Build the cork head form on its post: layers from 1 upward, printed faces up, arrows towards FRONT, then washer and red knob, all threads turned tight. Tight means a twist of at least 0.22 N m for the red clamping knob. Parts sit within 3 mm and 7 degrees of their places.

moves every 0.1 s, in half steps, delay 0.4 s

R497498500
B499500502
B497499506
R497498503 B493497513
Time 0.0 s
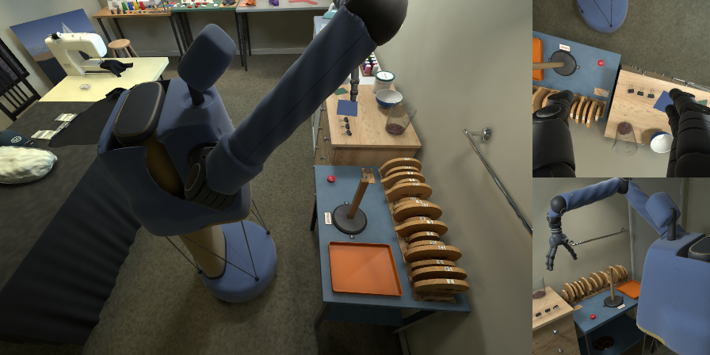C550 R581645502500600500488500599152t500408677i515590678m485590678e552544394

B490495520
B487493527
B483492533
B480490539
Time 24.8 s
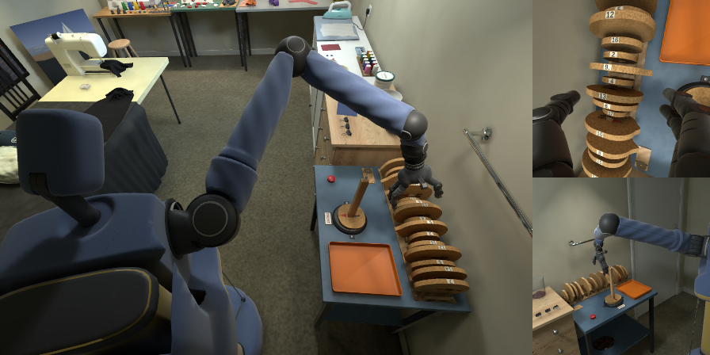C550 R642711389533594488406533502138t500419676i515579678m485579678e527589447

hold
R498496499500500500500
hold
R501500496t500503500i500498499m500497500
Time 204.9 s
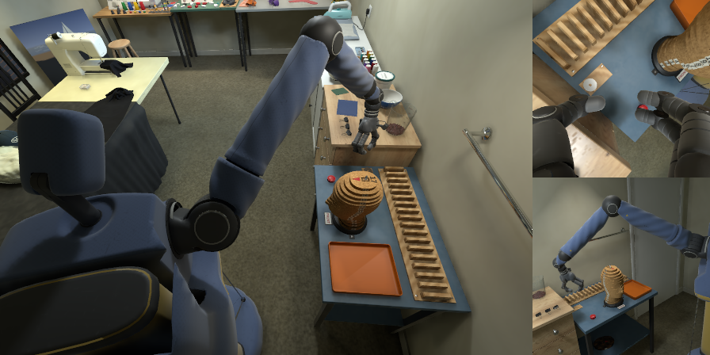C550 R617722475501597474414487450042t500466662i515531659m485531660e543573426

R511536509515528498500
R504514501507512498500
R500502497
hold
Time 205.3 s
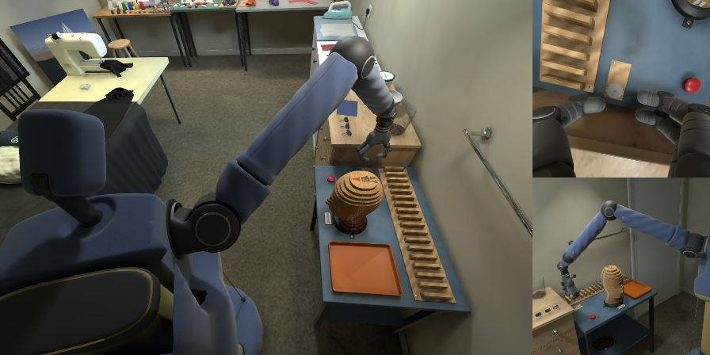C550 R628739479499600495400499498046t500465658i515533660m485533660e556582419

hold
hold
hold
R497498497
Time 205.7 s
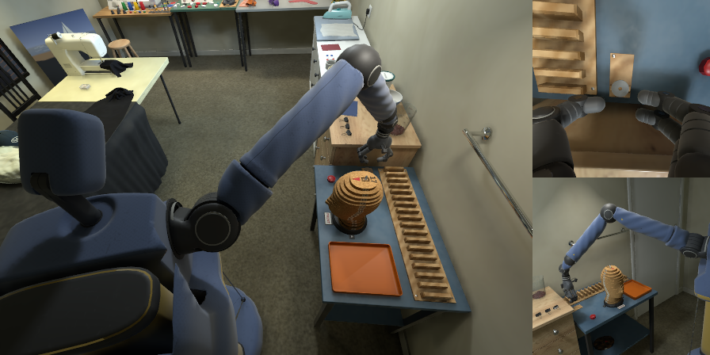C550 R629742480500600499400500507046t500465658i515533660m485534660e558584417

hold
hold
R498496499
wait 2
R500508500e504528514
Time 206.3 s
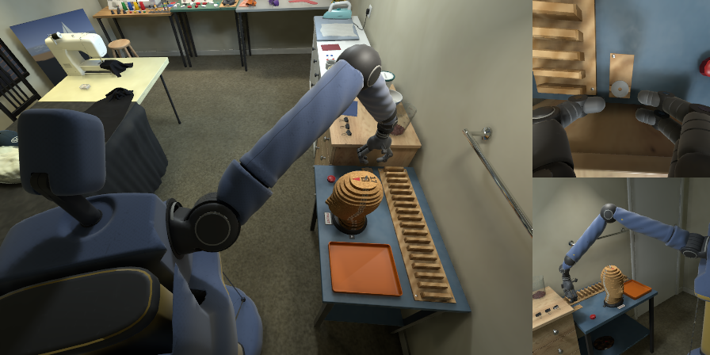C550 R629743480500600500400500506046t500465658i515533660m485534660e558584418

R502522501e500540527
R503534503e498550533
R506540502e499556534
R504540501e499558534
R503536500503500500500e499554531
R498530499e498548527
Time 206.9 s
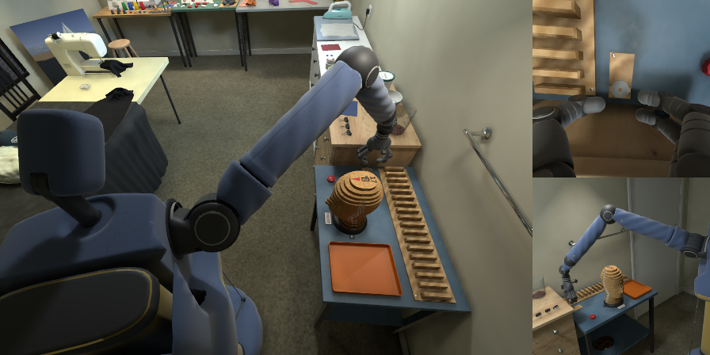C550 R629746480500600499400500506046t500465658i515533660m485534660e557588422

R497526497e498548527
R498522499e499546523
R498520499e501542517
R498516499e504540514
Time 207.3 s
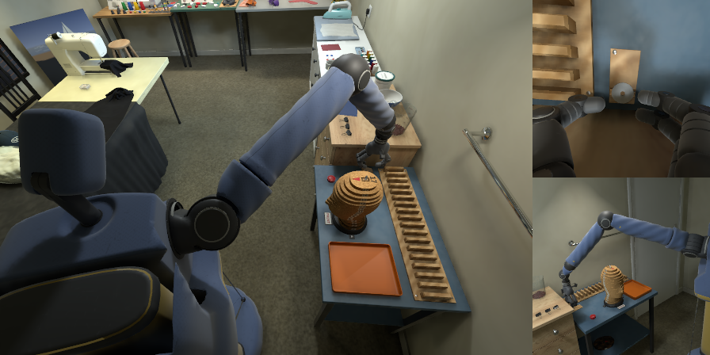C550 R630756481500600500400500506046t500465658i515533660m485534660e555596428

R498512499e502536513
Re506528505
R498500496
hold
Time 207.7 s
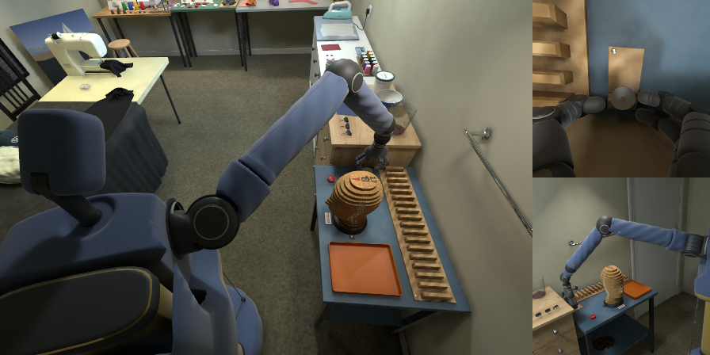C550 R630761481500600500400500506046t500465658i515533660m485534660e553601432

hold
Rt500502500i500497500m500497500
Rt500511500i500488500m500489500
Rm500488500
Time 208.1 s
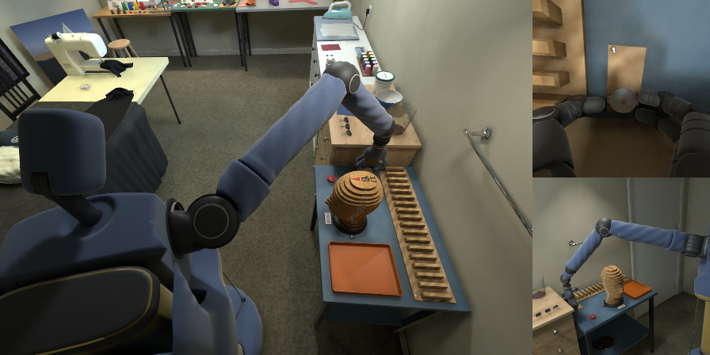C550 R630763481500600500400500506046t500465658i515533660m485534660e553602433

Rt500501500i500498500m500498500
Rt500501499i500500499m500501499
Rt500503498i500499498m500499498
Rt500505499i500498499m500498499
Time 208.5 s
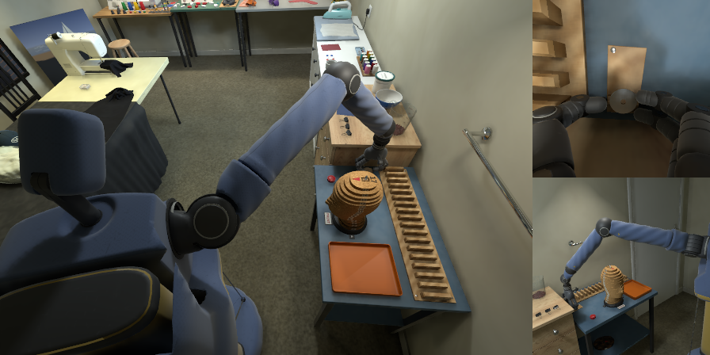C550 R630763481500600500400500506032t500471659i515526660m485526660e553602433

hold
Rt500503499
R498498499
Rt500503499i500497499m500497499
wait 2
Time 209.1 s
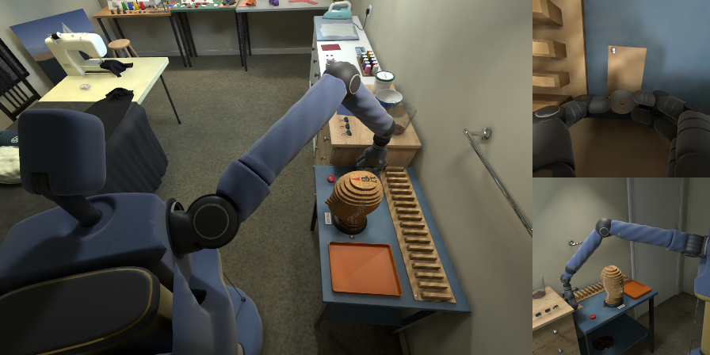C550 R630763481500600500400500506032t500472658i515527660m485527660e553602433

hold
Rt500504499i500496499m500496499
Rt500505498
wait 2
R497490497
R497480497
R494460495t500504499
R488440487499502502500t500503499i500497499m500497499
R476412476
R466390463497500503500
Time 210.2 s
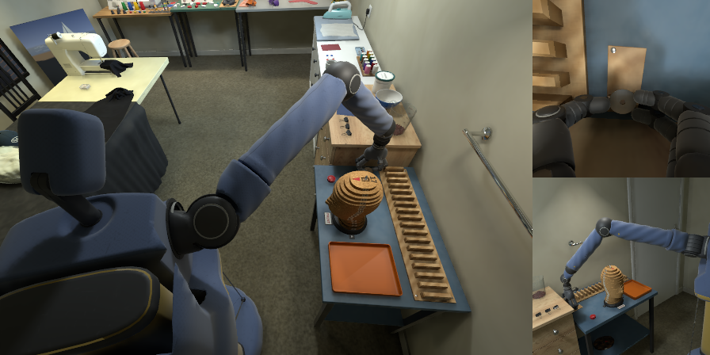C550 R630762481500600500400500506032t500472658i515527660m485527660e553601433

R462376456t500504498i500497498m500497499
R459374453497500503500i500496498m500496499
R457374449496500505500t500505498
R455376445e463412460
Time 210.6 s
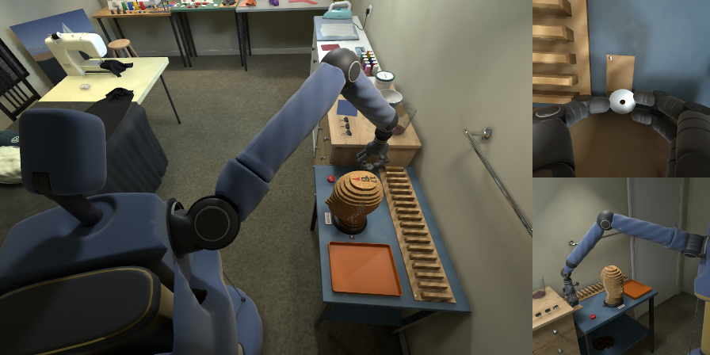C550 R626745477499600500400499507032t500472659i515527660m485527660e548586430

R455378442496500505500
R455380436
R455380434499500504500
R452384431
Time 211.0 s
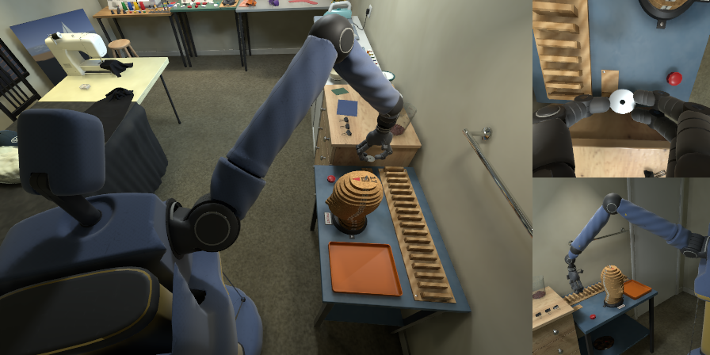C550 R618720466498600499400498507032t500472659i515527660m485527660e537563423

R450388424
R446396418497498503500
R443412405499498502500e443436450
R442434393500500500500e432450472
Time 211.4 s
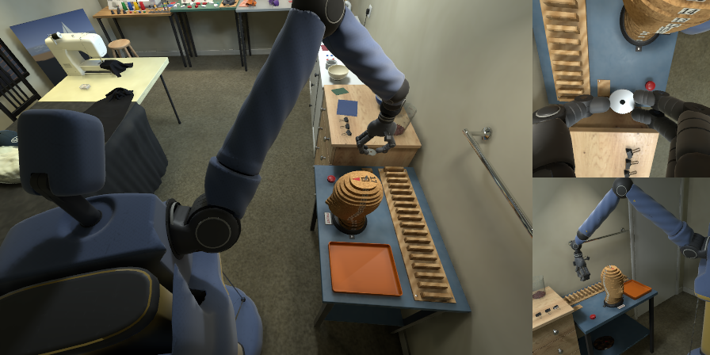C550 R609696452496600499400496507032t500472659i515527660m485527660e524543412

R443460389500500497500e428470503
R448482396498500496500
R461494420498500496500
R475500446500500497500
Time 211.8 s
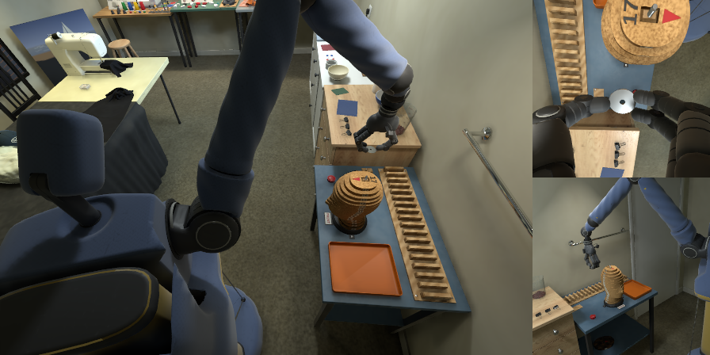C550 R598678433496600500400496507032t500472659i515527660m485527660e507527402

R488500468
R493500483t500504498i500497499
hold
hold
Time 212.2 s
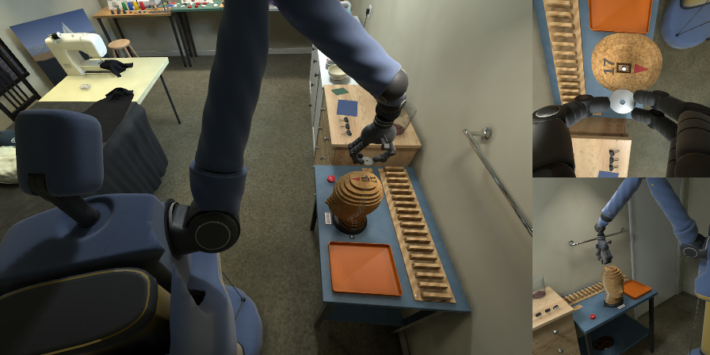C550 R590676417500600501400500507032t500472659i515527660m485527660e496523402

R497496497
hold
hold
hold
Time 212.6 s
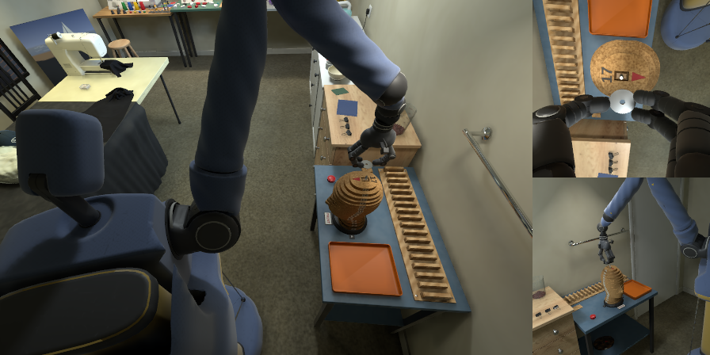C550 R590676415500600500400500507032t500472659i515527660m485527660e496523402

hold
R498506475
R499516456
R500524455
R499524467
R499516480
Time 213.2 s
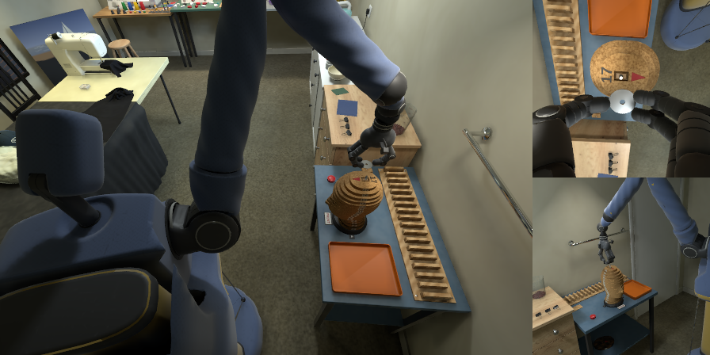C550 R590677413500600500400500507032t500472659i515527660m485527660e496523402

hold
hold
hold
hold
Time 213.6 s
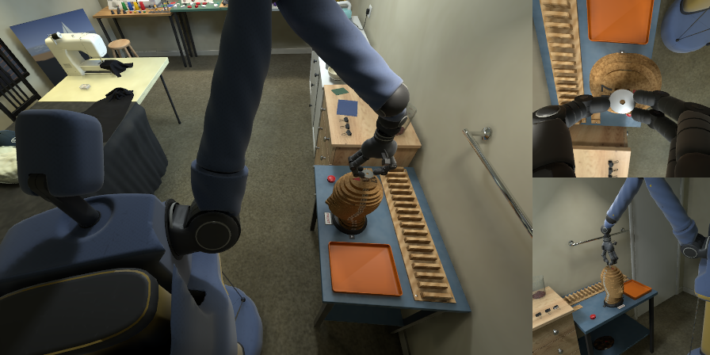C550 R590682406500600500400499507032t500472659i515527660m485527660e500525403

hold
R500496497
R500496497
hold
hold
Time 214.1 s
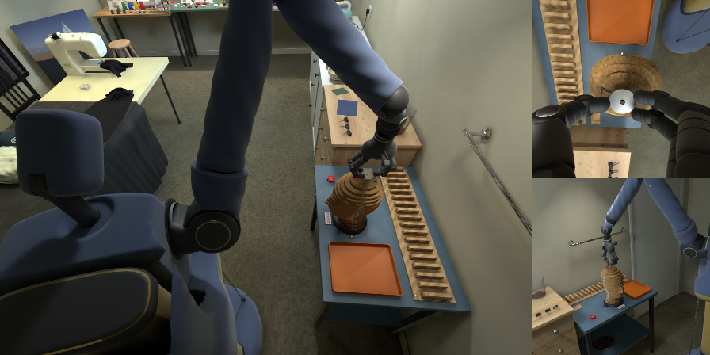C550 R590682406500600500400500507032t500472659i515527660m485527660e500525403

hold
R497500497
R497502497
R500506497
R500508497e517508502
R498510496e516508503
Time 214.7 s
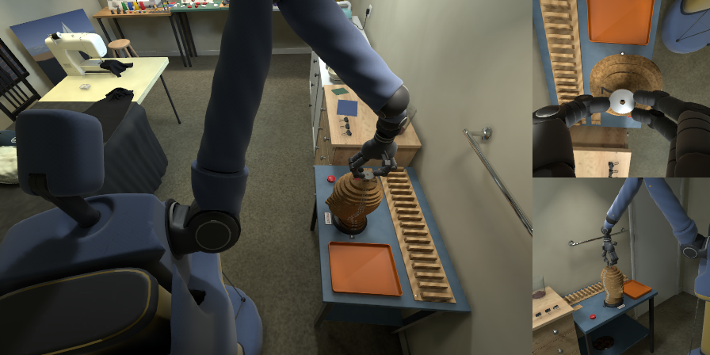C550 R590682406500600500400500507032t500472659i515527660m485527660e500525403

R497508497e516510506
R497496497i500497500m500496498e511506502
Rt500505498
hold
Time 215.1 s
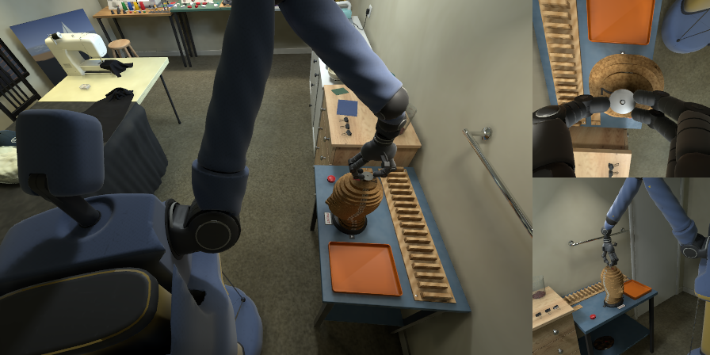C550 R590685406500600500400500507032t500472659i515527660m485527660e501526403

hold
hold
hold
Rt500504498i500498499
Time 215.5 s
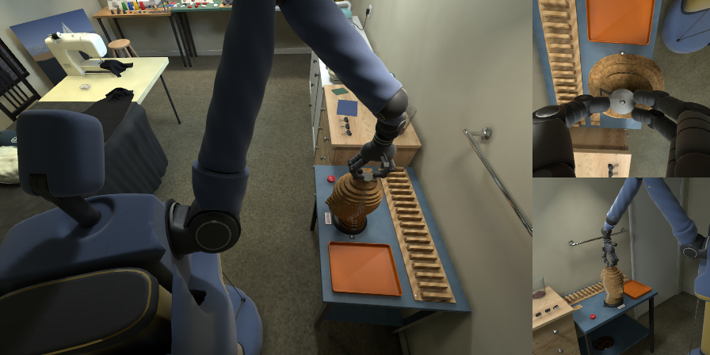C550 R590684406500600500400500507032t500472659i515526661m485527660e501526403

R498496499501498498500
R498498499
R498500499
R500502497
R500506497
R500508497
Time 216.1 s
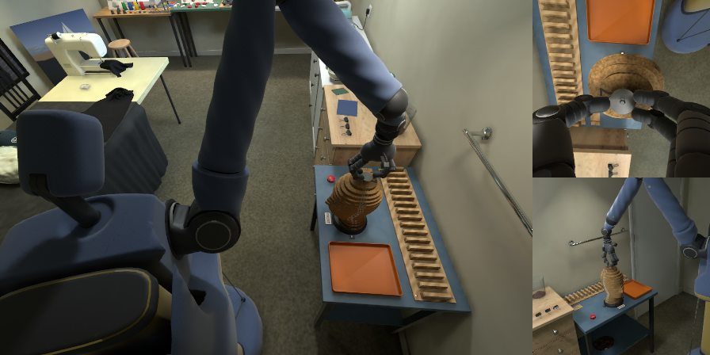C550 R590684406500600500400500506032t500472659i515527661m485527660e501526403

R497508497
R497508497
R497508497
R498508499
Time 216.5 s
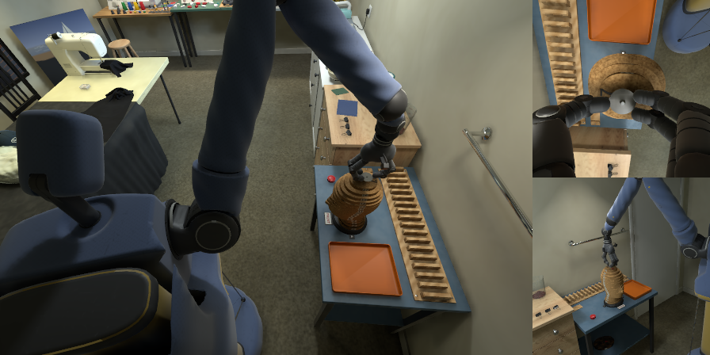C550 R590686406500600500400500506032t500472659i515527661m485527660e502526404

R498504499
hold
Ri500497499
hold
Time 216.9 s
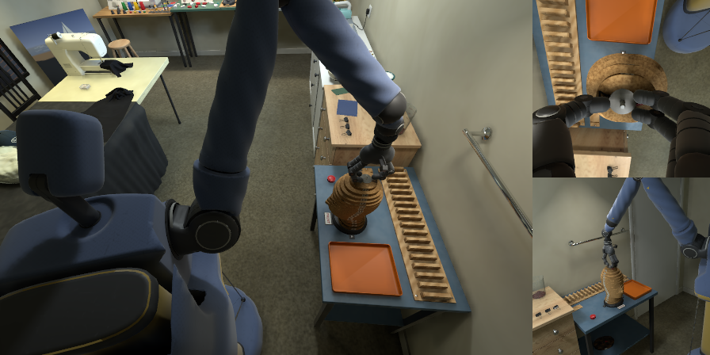C550 R590688406500600500400500506032t500472659i515527661m485527660e503528405

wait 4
R498496499t500503499i500498499m500497499
R498494499t500501500i500499500m500499500
R498492496t500499500i500501500m500501500
R498486496t500498500i500503500m500502500
R498470499t500496500i500504500m500504500
R498454509498500499500t500492501i500508501m500507501
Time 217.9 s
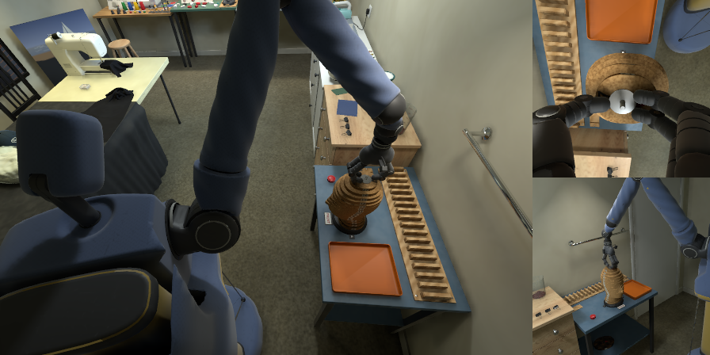C550 R590689407500600500400500506032t500472659i515527661m485527660e503528405

R495448539496502502500i500506500
R494452574496502505500e488498505
R493470608495500506500t500498500m500502500e501510514
R491492625495500506500e515522529
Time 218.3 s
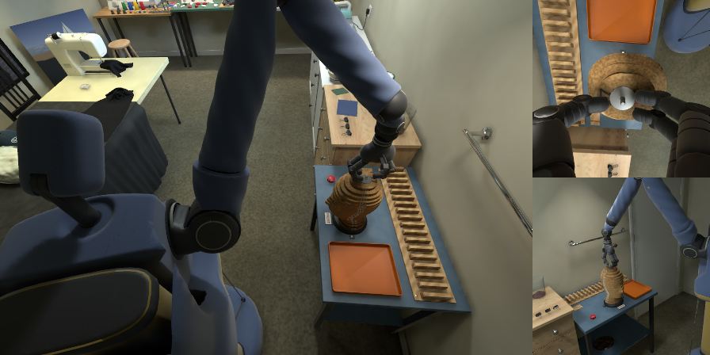C550 R590684407500600500400500506040t500468659i515531661m485530660e499526404

R487530624m500501500e527538545
R483564610e538548554
R479596588e542560561
R476612567504500498500e544566565
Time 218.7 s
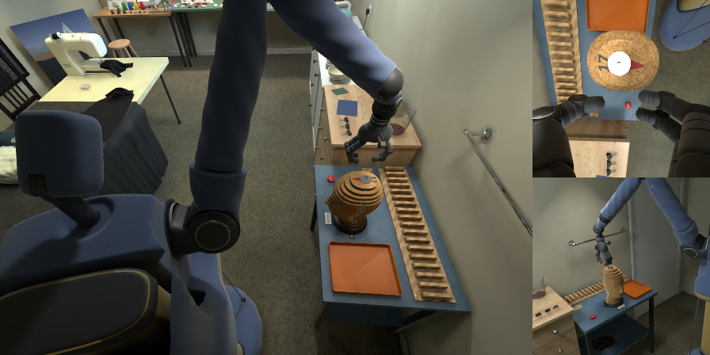C550 R588677428497600496400497507048t500464660i515535661m485534661e496527407

R476624551505500497500e543572567
R478626547505500497500e543578567
R478628547505500497500e541582565
R479626545507500495500e541586563
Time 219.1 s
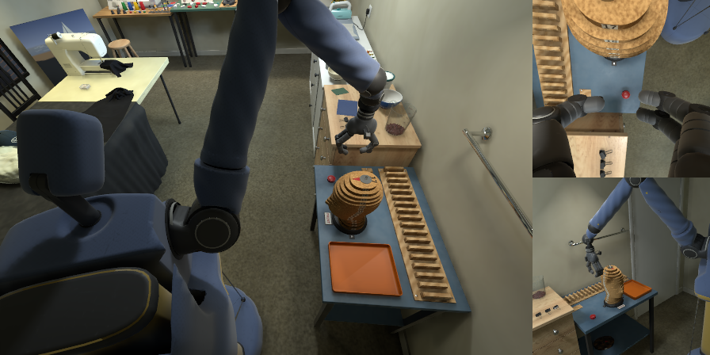C550 R584696448496600495400497507049t500463660i515535661m485535661e502537420

R480620541e536586559
R480608535504500495500e532582552
R485582527504500495500e527568539
R490554518e519550527
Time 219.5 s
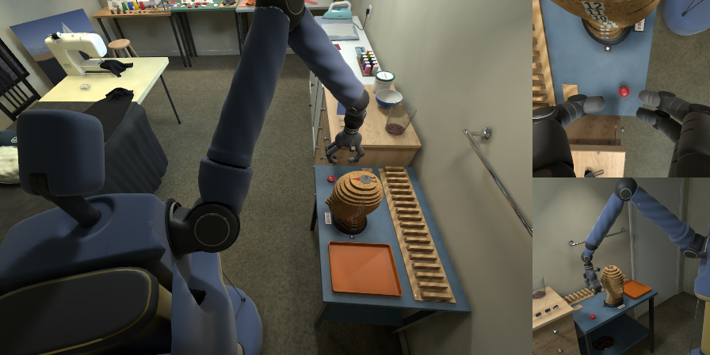C550 R580723459498600497400499507049t500463660i515535661m485535661e508553433

R493524505e515532516
hold
R497496497
hold
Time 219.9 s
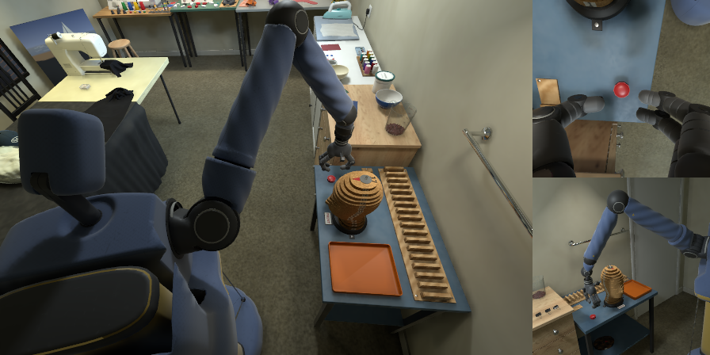C550 R577741466500600499400500507049t500463660i515535661m485535661e512565441

R500502500500502500500
R502520501502514501500
R502540504503526500500
R502558504501532498500
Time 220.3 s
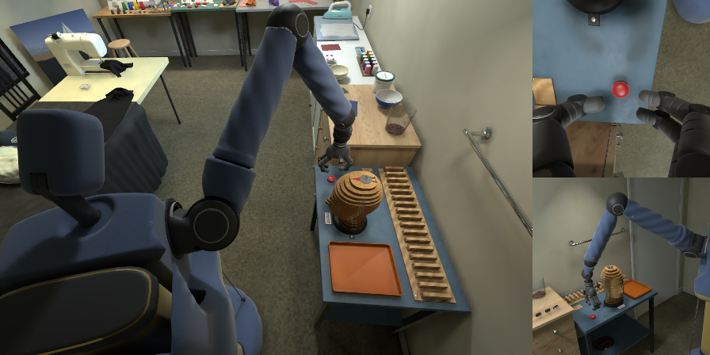C550 R577742466501600499400501507049t500463660i515535661m485535661e512566442

R502562504500532500500
R500552503500522500500
R500540500503510500500
R498528499501504498500
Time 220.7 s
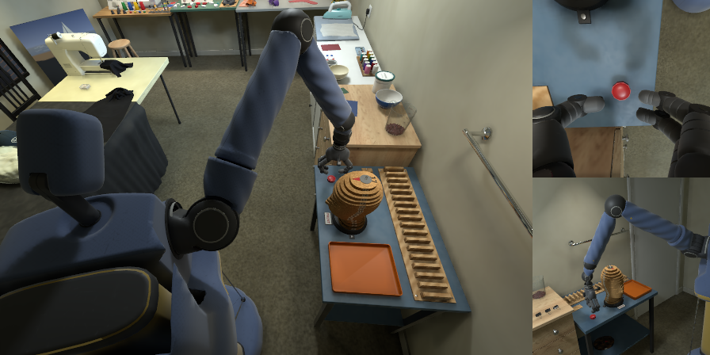C550 R577751467500600500402500522049t500463660i515535661m485535661e517571443

R497526497
R498522499
R500518497
R500510497
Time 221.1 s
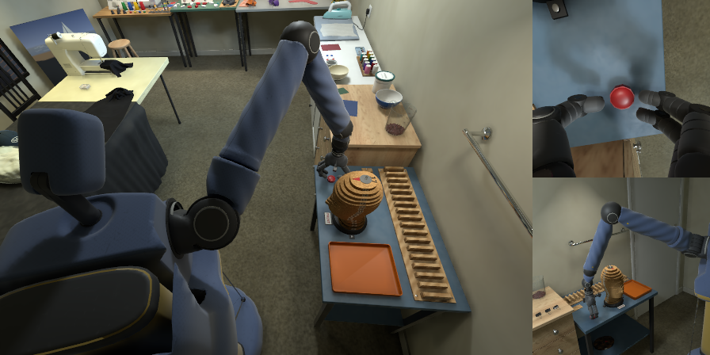C550 R577761468500600500405500533049t500463660i515535661m485535661e522579445

hold
hold
hold
hold
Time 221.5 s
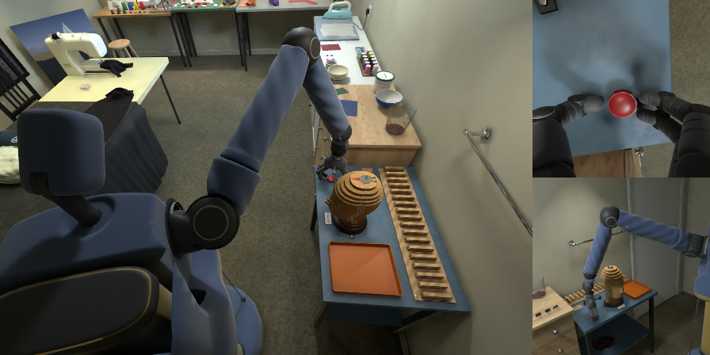C550 R577765468500600500406500533049t500463660i515535661m485535661e523582447

R498496499t500504499i500496499m500496499
Rt500512499i500488499m500488499
Rt500502500i500499500m500499500
Rt500504500i500498500m500498500
Rt500500499i500499499m500499499
Rt500505498i500494498m500494498
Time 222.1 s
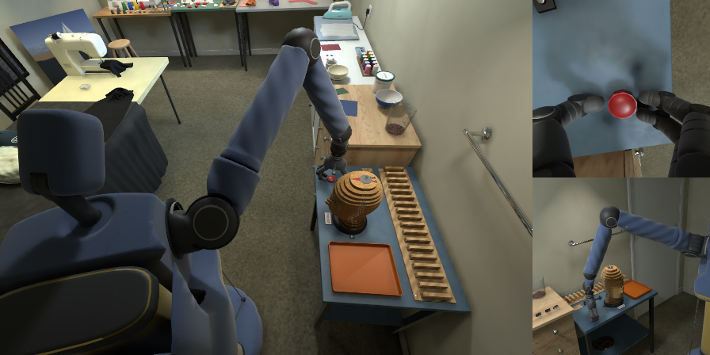C550 R577765468500600500406500533046t500465659i515533660m485533661e523582447

Rt500507497i500492498m500492498
Rt500509496i500491497m500492497
Rm500494498
Rm500494498
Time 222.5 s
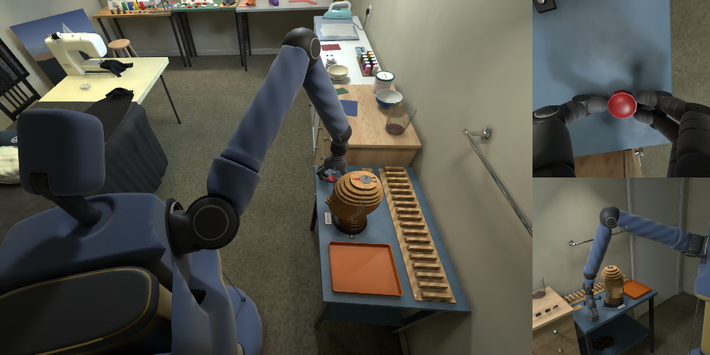C550 R577765468500600500406500533037t500470659i515529660m485529660e523582447

Rt500508497
hold
R498492499
R498474499e509492489
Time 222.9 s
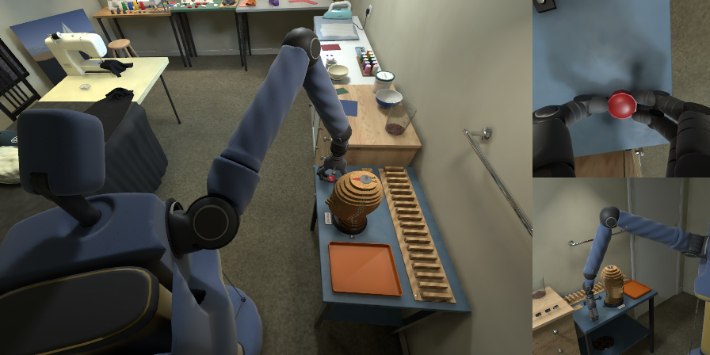C550 R577765468500600500406500533032t500472658i515527660m485526659e523582447

R498450496502492501500e496472486
R501420490503468500500e476456487
R502398483504442498500e458446490
R503384479504420498500e447442491
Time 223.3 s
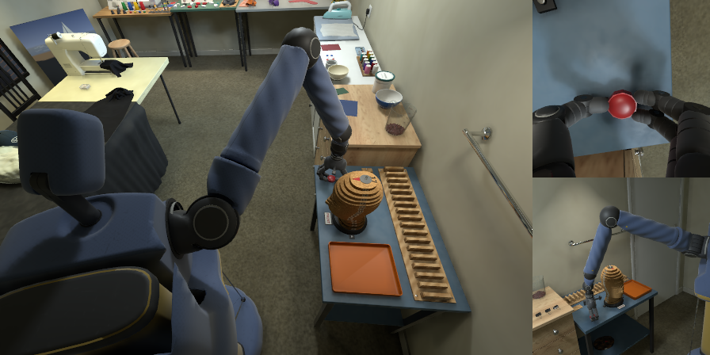C550 R577764468500600500406500533032t500472658i515527660m485526659e523581446

R504378474504406498500e444446491
R507378474505402497500e443450490
R507378474505400497500e447454488
R507378474504400495500e451456486
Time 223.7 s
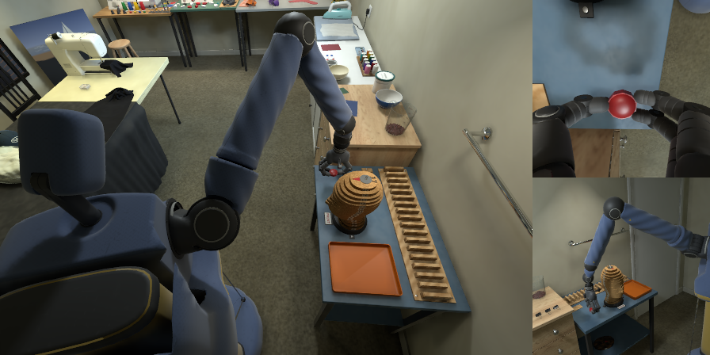C550 R578744465501600503400501496032t500472658i515527660m485526659e513568442

R507376474505400494500e454458483
R505378473505402494500e456462483
R505378473505402491500e461466481
R507382471505400491500e466468481
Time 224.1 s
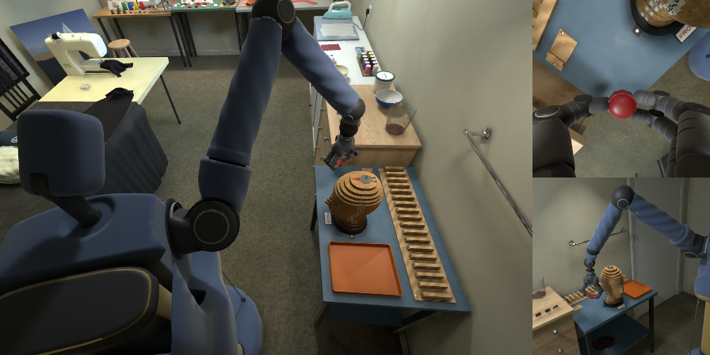C550 R580719460500600507428505431032t500472658i515527660m485526659e500555439

R508388464502400491500e475476483
R511404451500402494500e489484488
R513424440497402495500e503496497
R516444427494404498500e517508505
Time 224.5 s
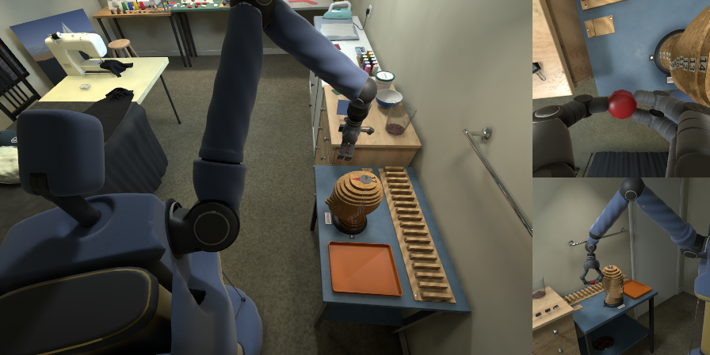C550 R581694455500599511491511401032t500472658i515527660m485526659e488546434

R519460415490406502500e528520511
R519470408490408505500e536526516
R518476404492408506500e539530519
R519480402493412505500e537534522
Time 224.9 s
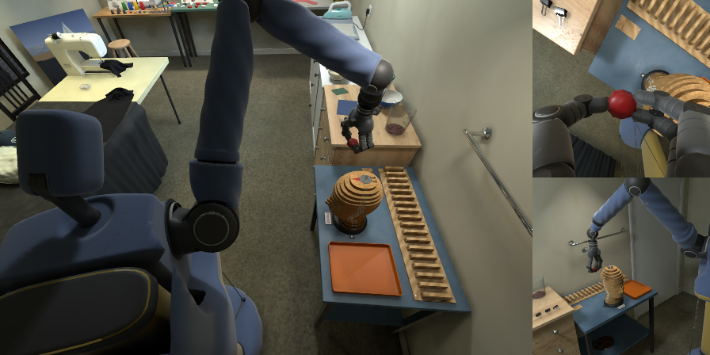C550 R584678443497600509558509419032t500472658i515527660m485526659e485543432

R516488400497418500500e530538524
R516496400501424496500e527538527
R513504403504432493500e526538525
R513506410504440490500e527534521
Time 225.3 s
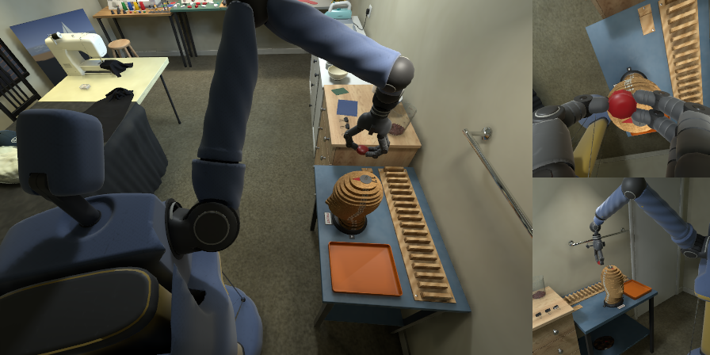C550 R588673424492600500595508471032t500472658i515527660m485526659e490548436

R508506433502456491500
R506502457500472494500
R501500477500486497500
R499498489
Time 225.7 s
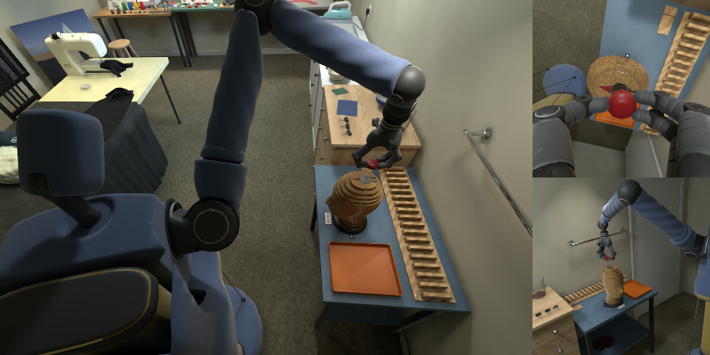C550 R592673405497600499598503521032t500472658i515527660m485526659e494554440

R497496495500498500500
R498496496
hold
hold
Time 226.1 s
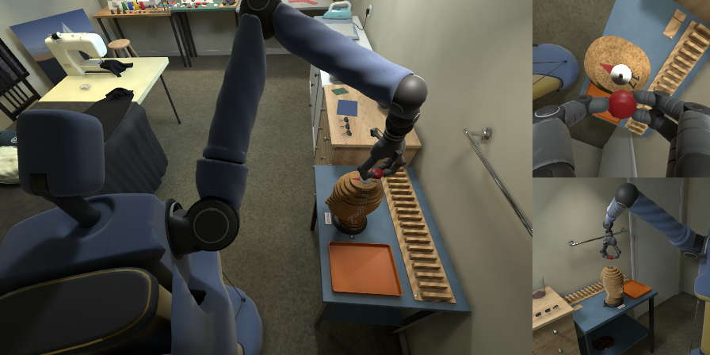C550 R593674399500600500594500534032t500472658i515527660m485526659e495556441

hold
hold
hold
R491504513
R483514528
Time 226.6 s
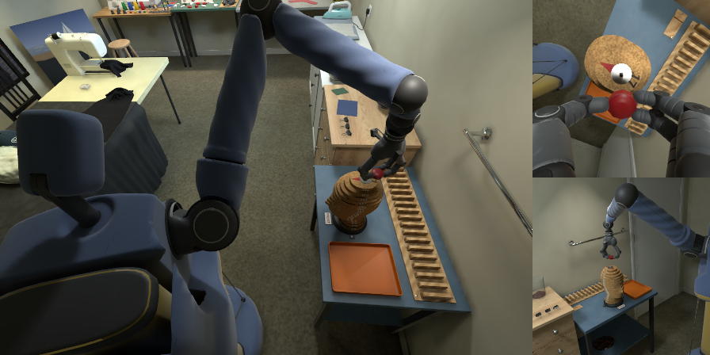C550 R593674399500600500594500534032t500472658i515527660m485526659e495556441

R480522535
R482524532
R488524519
R495522506
R498512496
